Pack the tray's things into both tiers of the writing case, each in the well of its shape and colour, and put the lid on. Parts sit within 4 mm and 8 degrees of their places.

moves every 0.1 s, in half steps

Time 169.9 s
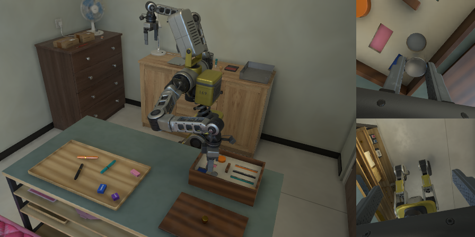C531 R465634707500600500545500589110e532600724 L546711487500600500493500400032e485672525

L545528504
L520518501
L506506501
hold
hold
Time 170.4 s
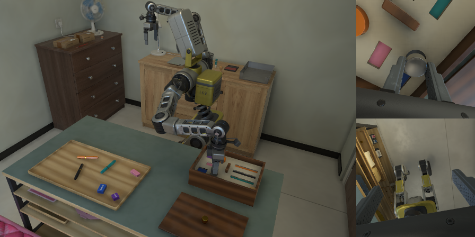C531 R465634707500600500545500589110e532600724 L550714488500600500493500400032e490676524

L498506500501498504500
L498512500501498510500
L500516500501500510500
L500516500501500508500
L498514500
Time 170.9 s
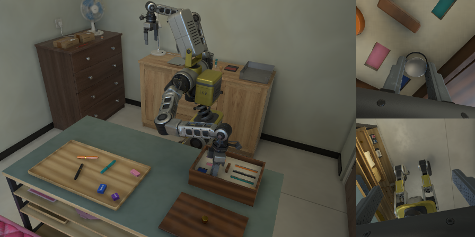C531 R465634707500600500545500589110e532600724 L549717488493600501494500400032e493677524

L500512500
L500508500
hold
hold
L500504500500500500510
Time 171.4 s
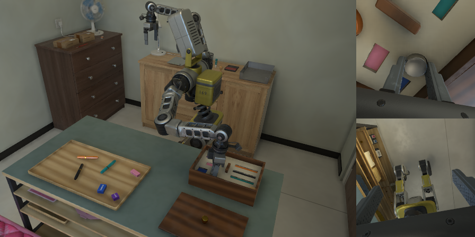C531 R465634707500600500545500589110e532600724 L549718488493600501494500400034e492677524

hold
hold
L500498500
hold
hold
L500500500
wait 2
L500488500
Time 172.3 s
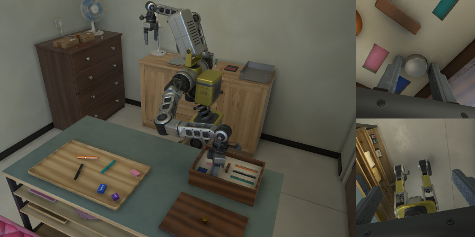C531 R465634707500600500545500589110e532600724 L549719488493600501494500400042e492677524

L496474501
L478464503
L453462508500502500500
L421470512500510498500
L401480515500516498497
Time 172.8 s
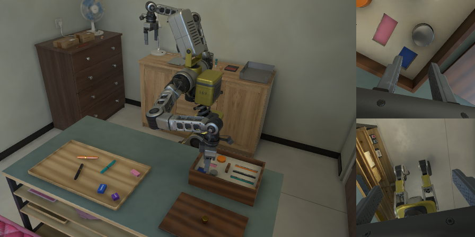C531 R465634707500600500545500589110e532600724 L537710489494600500490500401042e483671525

L391486518500524498500
L391490518502530498500
L389494518501532496500e424398564
L389496516499532496500e433414571
L389498516498532498500
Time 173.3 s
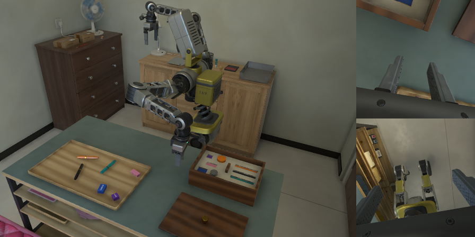C531 R465634707500600500545500589110e532600724 L507708494497600501463500407039e459646540

L389500516498532498497
L389502516499532496500
L389504516499532496500
L389510516498528498500
L391516516498524500500
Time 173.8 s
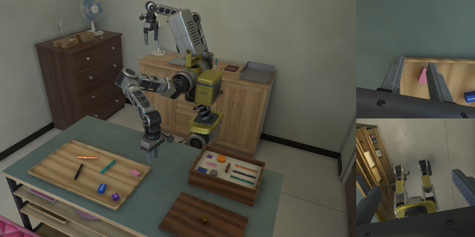C531 R465634707500600500545500589110e532600724 L477710498500600500438500421036e446637558

L397526515500514500500
L407536514500506500500
L433542511
L460542505
L484526502
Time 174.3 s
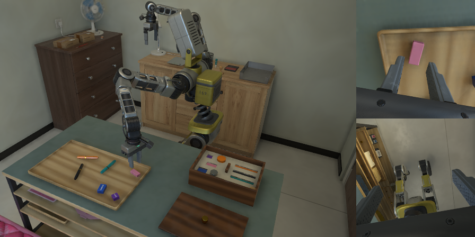C531 R465634707500600500545500589110e532600724 L459720501500600500434500424036e441639566

hold
hold
L502500500
L500504500
L500518500
L498532500500498500500
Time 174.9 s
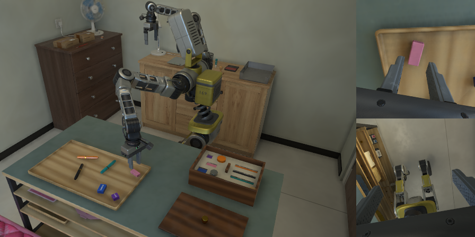C531 R465634707500600500545500589110e532600724 L459722501500600500435500424036e441640565

L498542500
L500544500
L500538500
L500526500
L500512500
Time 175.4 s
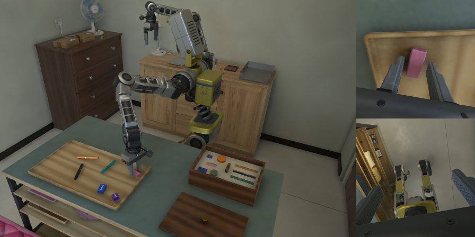C531 R465634707500600500545500589110e532600724 L459732501500600500435500424036e441644562

hold
hold
L500500500500500500464
hold
hold
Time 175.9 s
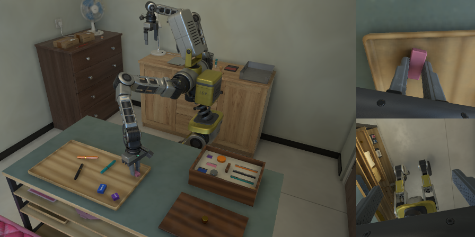C531 R465634707500600500545500589110e532600724 L459732501500600500435500424021e441644562

hold
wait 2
L500488500
L500472500
L504456499
L512444500
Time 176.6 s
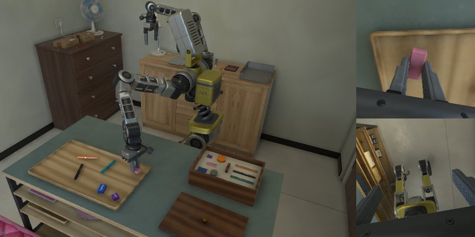C531 R465634707500600500545500589110e532600724 L459725501500600500435500424021e441642564

L534432502
L559428501
L579438500500496500500
L591454500500492500500
L599468501500490500500
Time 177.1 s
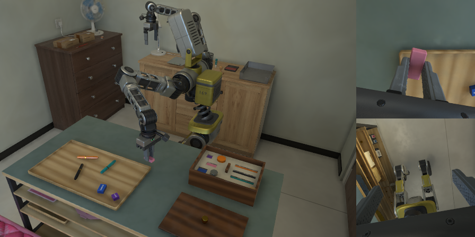C531 R465634707500600500545500589110e532600724 L478709501499600499438499421021e444636563

L603478503500490500500
L605488503502488500500
L607494502502488498500
L607498500500488498500
L605500503500488500500
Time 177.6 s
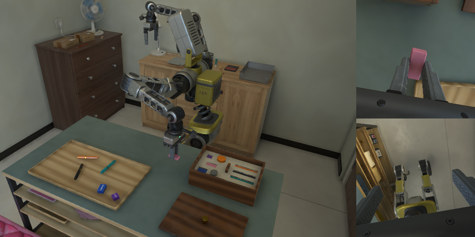C531 R465634707500600500545500589110e532600724 L507707502500600500447500415021e452638550

L605502503500488500500
L607504502500490498500
L605506501500490498500
L605510501500490500500
L601516501500492500500
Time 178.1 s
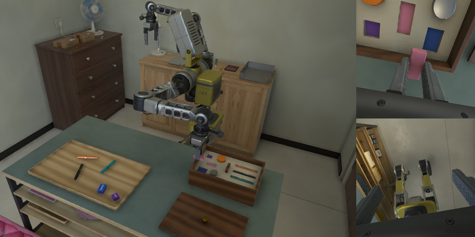C531 R465634707500600500545500589110e532600724 L532708503500600500455500411021e467654533

L593520502
L571526501
L547530502
L522520501
hold
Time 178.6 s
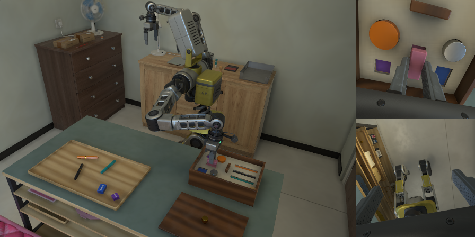C531 R465634707500600500545500589110e532600724 L549714503500600500456500410021e482674526

hold
hold
L498506500
L498512500
L500516500
L500516500
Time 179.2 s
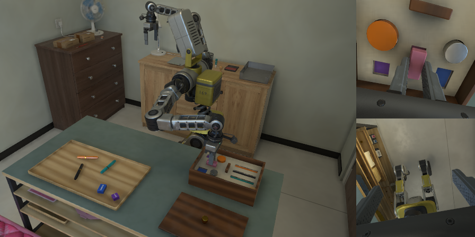C531 R465634707500600500545500589110e532600724 L548716503500600500456500410021e481673526

L500514500
L500512500
L500508500
hold
hold
L500502500500498500510
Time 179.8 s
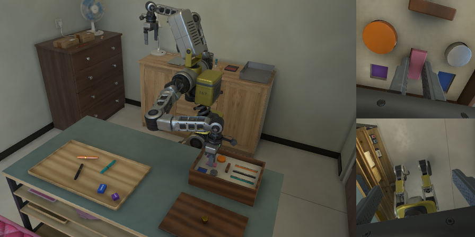C531 R465634707500600500545500589110e532600724 L548719503500600500456500410021e481673526

L500502500500498500509
L500502500500500500500
hold
hold
hold
L500486500
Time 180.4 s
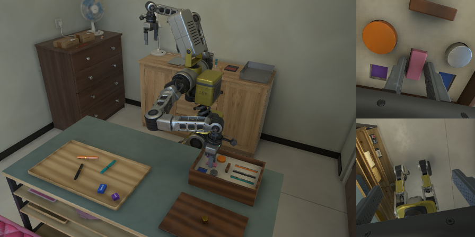C531 R465634707500600500545500589110e532600724 L548719503500600500457500410030e481673526

L496472501
L476466505
L451466508
L421472512500498500500
L399480517500496500500e417368559
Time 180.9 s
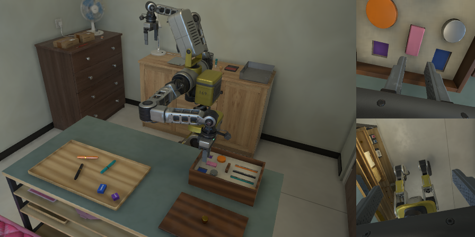C531 R465634707500600500545500589110e532600724 L538711505500600500457500410030e471659530

L390486520500494500500
L388490520500492500500
L387494518502490500500
L387494518502488500500
L387496518500486502500
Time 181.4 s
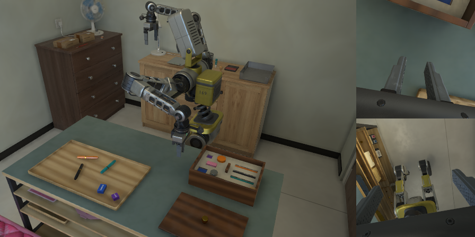C531 R465634707500600500545500589110e532600724 L508709510500600500465500406030e452636551

L388498520500486502500
L389498518500488500500
L389498518500488500500
L387500518500488502500
L387500518500488502500
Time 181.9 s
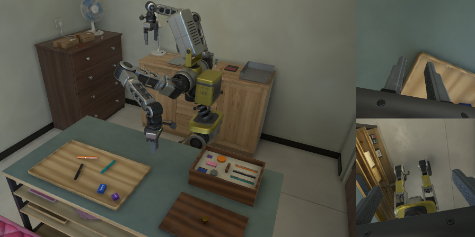C531 R465634707500600500545500589110e532600724 L478709515500600499476500403030e441633573

L389500518500486502500
L390500520500486502500
L390500520502488500500
L387500518502488500500
L387502518500486502500
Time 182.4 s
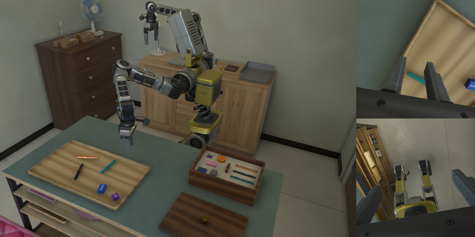C531 R465634707500600500545500589110e532600724 L448709519501600500488500401030e435638589

L389504518500486502500
L389506518500488500500
L389508518500490500500
L390512520500492502500
L392516520500494502500
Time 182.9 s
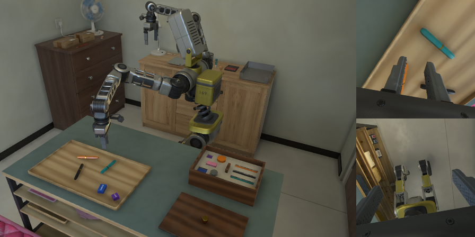C531 R465634707500600500545500589110e532600724 L418711524501600500498500400030e432645594

L393524518
L401532517
L431538511500498502500
L460538505
L482524500
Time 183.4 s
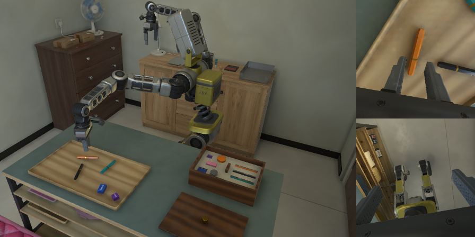C531 R465634707500600500545500589110e532600724 L396719528500600500500500400030e430654591

hold
hold
hold
hold
L500518500
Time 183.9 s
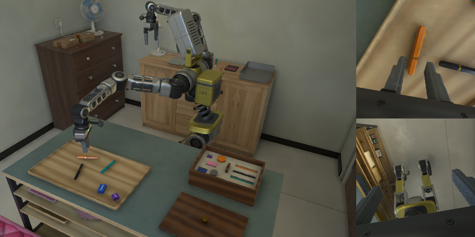C531 R465634707500600500545500589110e532600724 L396720528500600500500500400030e430654590

L500538500
L502548498
L502548498
L500540498
L500528500
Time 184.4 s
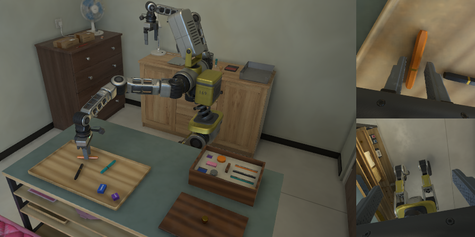C531 R465634707500600500545500589110e532600724 L396731528500600500500500400030e430660589

L500514500
hold
hold
L500498500500502500470
hold
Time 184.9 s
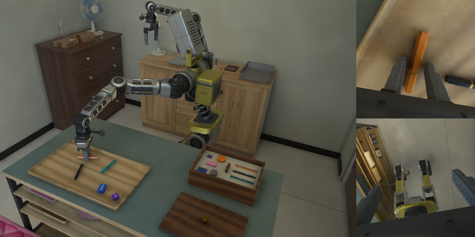C531 R465634707500600500545500589110e532600724 L396733528500600500499500400026e430661589

hold
hold
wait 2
L500488500
L502472500
L508452499
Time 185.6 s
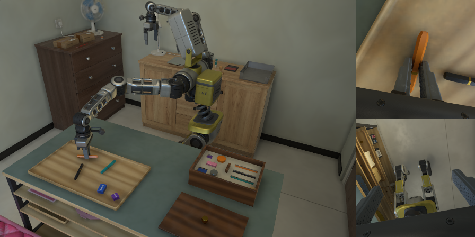C531 R465634707500600500545500589110e532600724 L396731528500600500499500400014e430659590

L520438495
L547432492
L573434489
L591446486e510450515
L601460483500504498500e511454509
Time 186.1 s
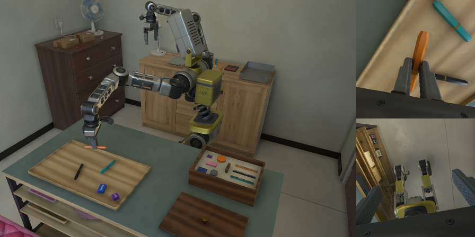C531 R465634707500600500545500589110e532600724 L411714526499600500499500400014e431647594

L606474480500506498500
L609480482500506498500
L609486482500506500500
L611488482500508500500
L610492480500510498500
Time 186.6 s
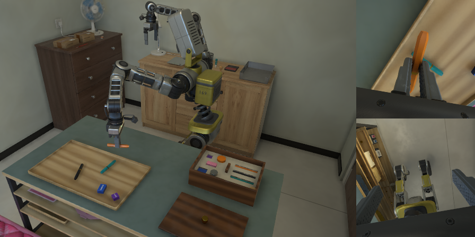C531 R465634707500600500545500589110e532600724 L440708521499600500493500400014e434639591

L610496480500510498500
L609498482500510498500
L609500482500510498500
L611500482500510500500
L610500480500510500500
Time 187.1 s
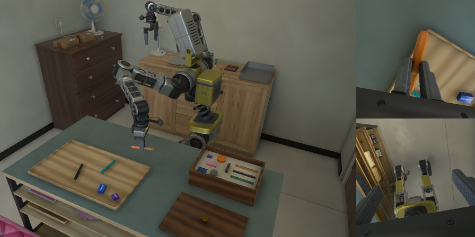C531 R465634707500600500545500589110e532600724 L470708516499600500484500401014e438635578

L610500480500510498500e530488432
L609500482500510498500
L609500482500510500500
L611500482500510500500
L610500480500510498500
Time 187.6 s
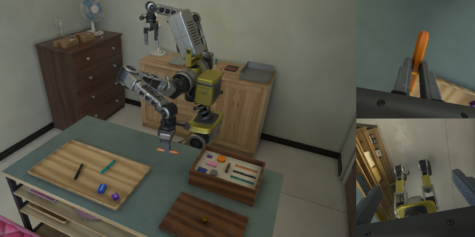C531 R465634707500600500545500589110e532600724 L499708511499600500475500403014e448634558

L609500482498510498500
L609500482498510498500
L611500482500508500500
L610502480500508500500
L608502480500510500500
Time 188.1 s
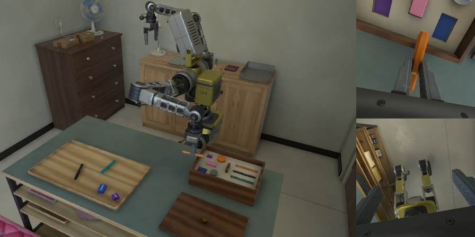C531 R465634707500600500545500589110e532600724 L529708507499600500467500406014e464647536

L600502481498510498500
L593502484500508498500e594648450
L593504484500508498500e613618465
L605502485498506500500e622572476
L611506486498504500500e621528482
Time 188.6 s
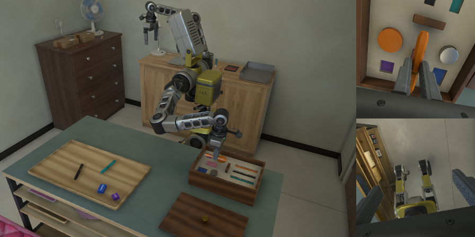C531 R465634707500600500545500589110e532600724 L555709502500600500459500409014e491678524

L615506483498504500500e612502492
L611510482e604484497
L607516482e595476504
L591522484500500498500e582482510
L565528488e558490511
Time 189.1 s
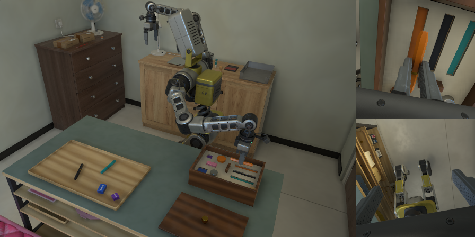C531 R465634707500600500545500589110e532600724 L584712498499600500456500410014e519675524

L537526491e529498508
Le508500503
hold
hold
L502508500
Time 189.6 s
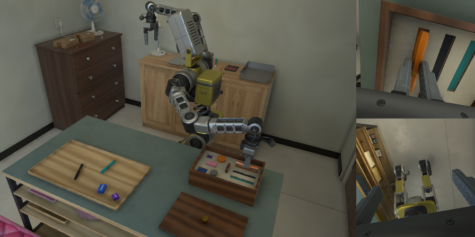C531 R465634707500600500545500589110e532600724 L588715497500600500457500410014e523675525

L504518498
L502522498
L500518500
L500510500498500498500
hold
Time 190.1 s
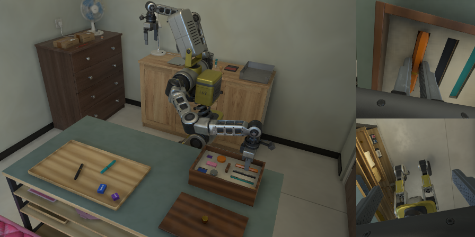C531 R465634707500600500545500589110e532600724 L589719497500600500457500410014e523676525

hold
L500502500502500502510
L500502500502500502509
hold
hold
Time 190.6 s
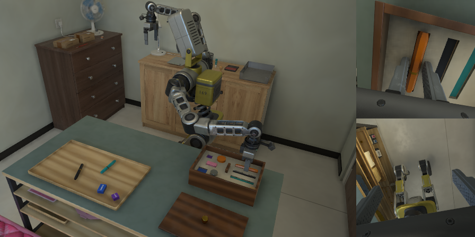C531 R465634707500600500545500589110e532600724 L589719497500600500457500410023e523676525

hold
hold
L500488500
L496474499
L479464495
L454464490
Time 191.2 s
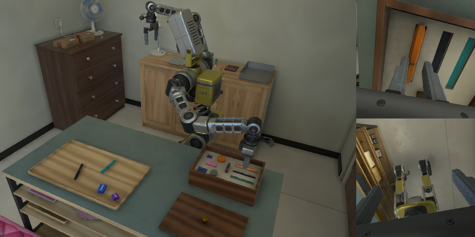C531 R465634707500600500545500589110e532600724 L587715497500600500457500410023e522674525

L425470483500502500500
L405478480500504498503
L394486477498508496500
L392490476498510496505
L392494476498512496500
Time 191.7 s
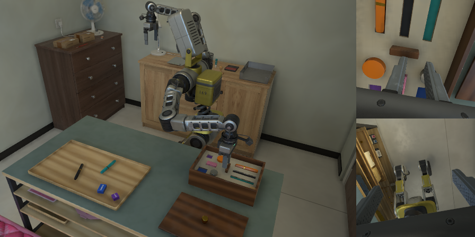C531 R465634707500600500545500589110e532600724 L562709491502600498452499412028e498671522

L394494475497514494500
L394496475497516494500
L394498475497516494505
L392500478497516494500
L392498476495516495503
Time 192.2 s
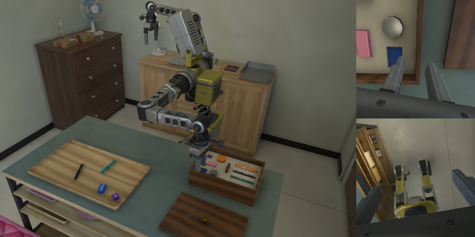C531 R465634707500600500545500589110e532600724 L531708483508600494439500421036e472663529

L392498476495516495500
L394500475495514495503
L394500475495514495500e447460545
L392500474495516495500e453468544
L392500474495516495500
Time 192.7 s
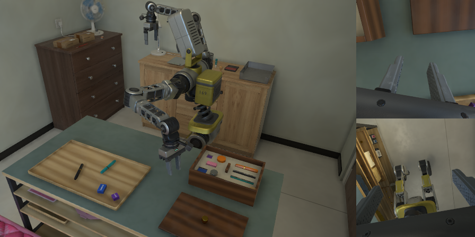C531 R465634707500600500545500589110e532600724 L502708476512599488428500431039e455653541

L394502475493514495500
L392502476494514497500
L392502476494516497500
L394506475496516497500
L394508475496512497500
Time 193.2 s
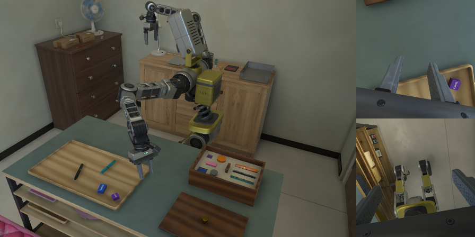C531 R465634707500600500545500589110e532600724 L473709469514597481419500441039e448652549

L392512476496510497500
L394516475496508499500
L398524477
L407532480
L431538485
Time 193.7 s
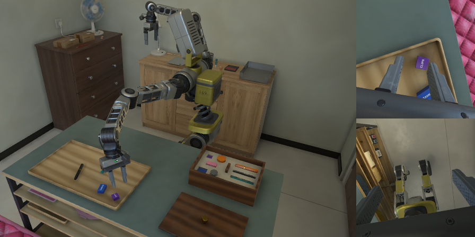C531 R465634707500600500545500589110e532600724 L448714464515597479417500445039e448657547

L461538491
L483524496
hold
hold
hold
L498518500
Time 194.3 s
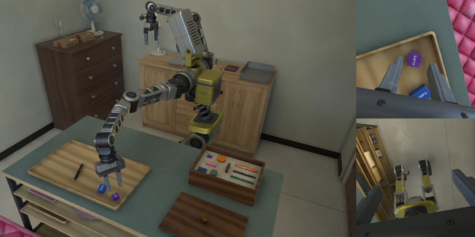C531 R465634707500600500545500589110e532600724 L443720462514597478417500445039e450660544

L496536501500498500500
L498544500
L500544500
L502536500
L500524500
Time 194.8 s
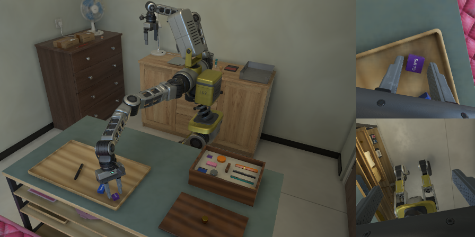C531 R465634707500600500545500589110e532600724 L442730462514597478417500444039e451665543

L500512500
L500504500
hold
L500500500500500500476
hold
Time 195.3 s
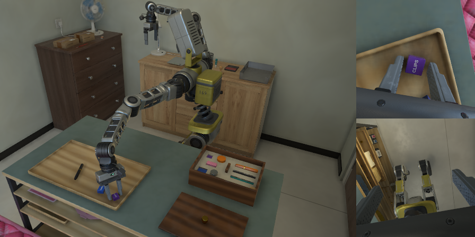C531 R465634707500600500545500589110e532600724 L442732462514597478417500444026e452665543

hold
hold
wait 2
L500486500
L500472500
L504454503
